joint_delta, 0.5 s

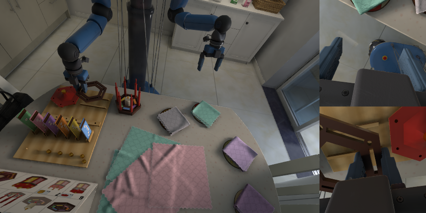R joints 23 -5 96 0 -89 -8, 387 -345 110, 3 -2 -100, -26 -97 1, 28. L joints 29 -14 126 7 -99 -27, 364 340 243, 26 0 -97, 0 -100 0, 94. Torso joints 816. Base. Camera 965 -120 768, -55 22 -81, 16 98 15

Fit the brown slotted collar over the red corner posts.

R437497679498337508472 L501500500501500499500 B500500500
